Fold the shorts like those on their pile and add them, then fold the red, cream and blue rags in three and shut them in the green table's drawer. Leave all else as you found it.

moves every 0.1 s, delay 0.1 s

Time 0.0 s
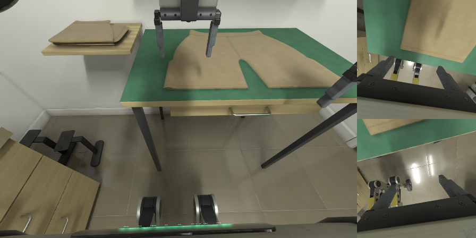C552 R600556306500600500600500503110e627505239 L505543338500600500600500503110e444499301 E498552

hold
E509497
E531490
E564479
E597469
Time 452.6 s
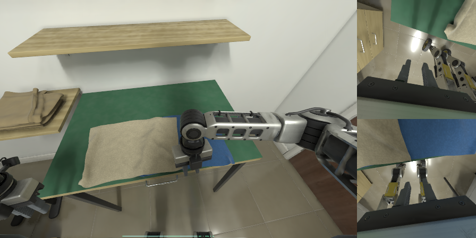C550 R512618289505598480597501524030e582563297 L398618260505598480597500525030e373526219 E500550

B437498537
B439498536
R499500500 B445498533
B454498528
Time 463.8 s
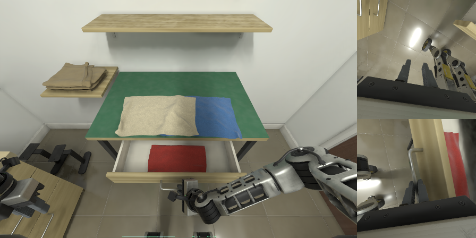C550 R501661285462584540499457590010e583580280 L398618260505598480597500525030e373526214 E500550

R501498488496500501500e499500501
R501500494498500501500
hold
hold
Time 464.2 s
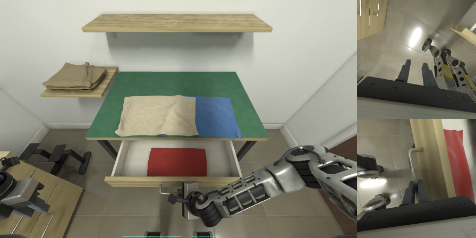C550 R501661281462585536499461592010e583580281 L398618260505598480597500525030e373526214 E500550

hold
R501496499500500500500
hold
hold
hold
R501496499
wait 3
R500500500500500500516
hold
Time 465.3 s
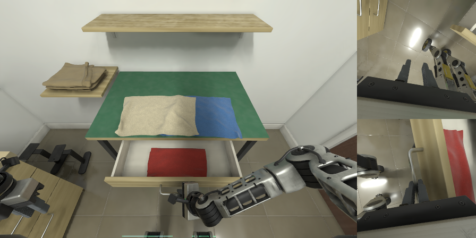C550 R501661281462585535499461592010e583580281 L398618260505598480597500525030e373526214 E500550

hold
hold
R501500500
R503497498
R505492497 L500499501
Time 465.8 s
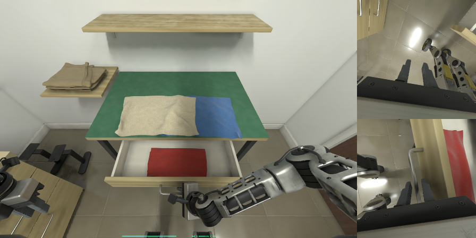C550 R501661281462585535499462592026e583580281 L398618260505598480597500525030e373526214 E500550

R504487498499501500500 L501496507502501500500
R502482499497502499500 L503492514504502501504
R501472499495503499500 L505488523506504502500
R502464499494504499500e505483514 L505484531508505502500
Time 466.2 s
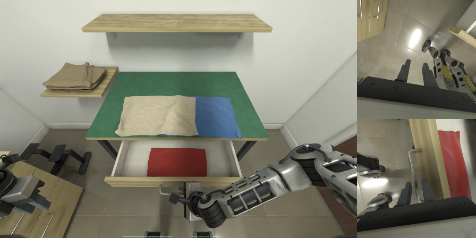C550 R503655280463586534500463593026e585577282 L398617263505598483597499523034e373526214 E500550

R501463500493506499500 L507483536509505502500
R500465501492508500504 L508483537509505501503
R500469502491510502500 L508484537508505501500
R499472504491511503500 L508485535508505501500
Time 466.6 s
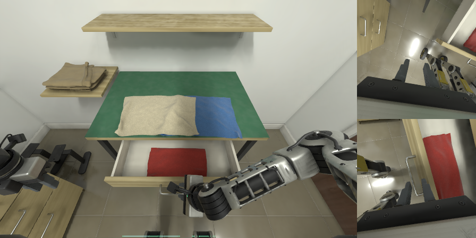C550 R503640280466590528508473596030e588571287 L401610277501600495599500516037e372528220 E500550

R498474507491512503500 L508485535508505501500
R498476508491512503504 L508486536508505500500
R498478509491512503500 L509488536508505500500
R497479510491512503500e502488506 L509489536508505501503
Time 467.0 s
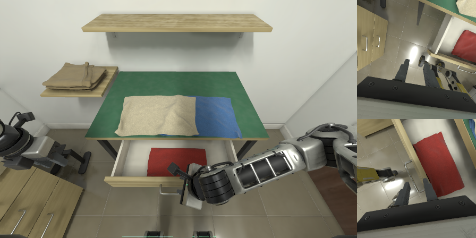C550 R503629282466592522526487596034e590566288 L405603293500600506600499509037e371529229 E500550

R497479511492512503500 L510489537508505501500
R496480511493512503503 L511491539508505500500
R495481513496512502500 L513492541507505500500
R493480515500513502500 L514492542507504500500
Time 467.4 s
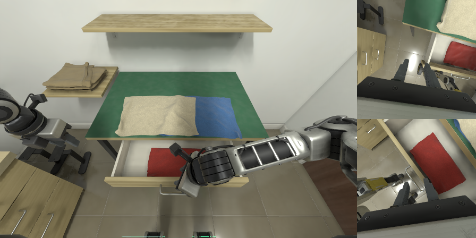C550 R501620287466592517543499590037e591563290 L409599308500599517600500501040e371529239 E500550

R490480517502514502500 L515493544506503500500e506499536
R487480518502514502503 L516493545506503500503e508497537
R484481521502514501500 L518493547507503500500
R482482522502513501500 L519494547507503499500
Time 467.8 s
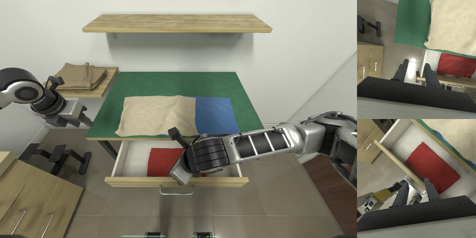C550 R497612294467591524560500580040e586562293 L415596327501597526600500496043e374530255 E500550

R480482522502513502500 L520495548507503499500
R480484523502514502500 L520495548507504500500
R479486524502514502500e473496510 L521496547507504500500e520499534
R478488524502514502503 L521497546506503499500
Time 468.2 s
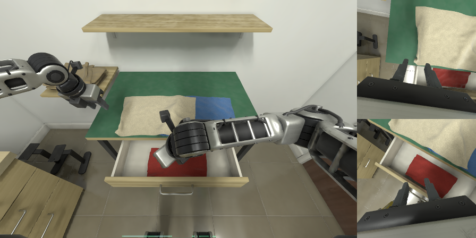C550 R489604303471590533575500567040e576562297 L423594348503594535600500491043e380530270 E500550

R477490525502514502500 L521498545506502499500
R476492526502514502500 L522499544506502500500
R474493527502513501500 L522500543506501500500
R471494528503513501500 L523501542505500499500
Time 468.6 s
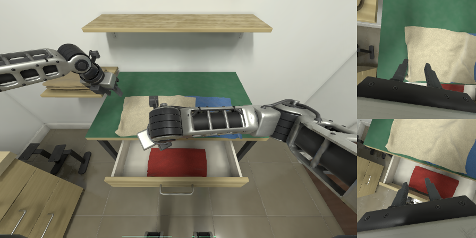C550 R479600314476588541587500550043e563561301 L433593367506590542599500487043e390531284 E500550

R468495530503514501500 L524503541505500499500
R466495530503514501500 L525504541505500500500e537505527
R466496530503513501500e458490498 L525505539505500500500e538505524
R469497527502511501500e461488496 L522504534504500500500
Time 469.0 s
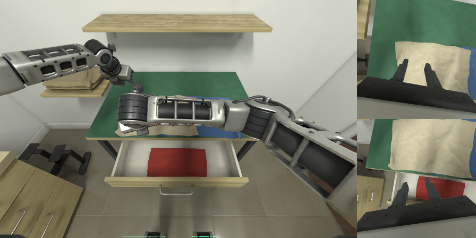C550 R466597326485587548595500531043e546559301 L443594385507587548599500487043e405533296 E500550

R476498521502508501500 L516504525503500499500
R484500513501505501500 L511503516
R492500507 L505501508
R497500502501501500500
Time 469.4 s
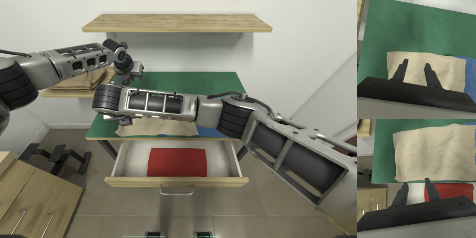C550 R456597335490586551598500518043e533555299 L450596396507585552599500487043e418536302 E500550

R500500500
hold
hold
hold
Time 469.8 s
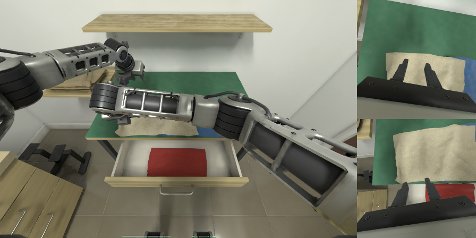C550 R455597336491585552598500517043e531555299 L451595397507585552599500487043e418536303 E500550

hold
R501501499
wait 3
B502500500
B511500500
